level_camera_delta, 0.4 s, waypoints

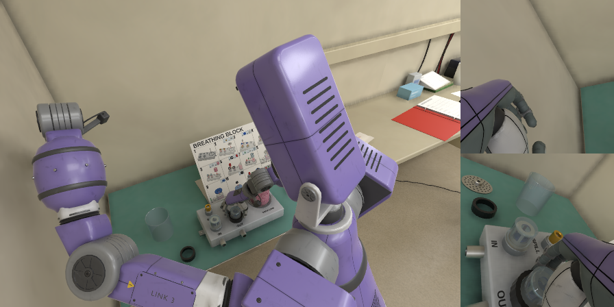R -32 835 676, 1 100 -1, -97 1 26, 50, tips 15 15 124, 24 80 125, 7 80 125, -10 43 56. L -426 425 510, 0 100 1, 82 0 -57, 12, tips 17 -28 106, 17 -66 108, 6 -43 74, -10 -41 66. Base. Camera 910, -4 61 79, 100 7 0

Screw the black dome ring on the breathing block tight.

R500500500501533499486t503528494i498486498m500485496r500500500 L500500500500500500500t500501501i500501500m500500499r500500499 B500500500
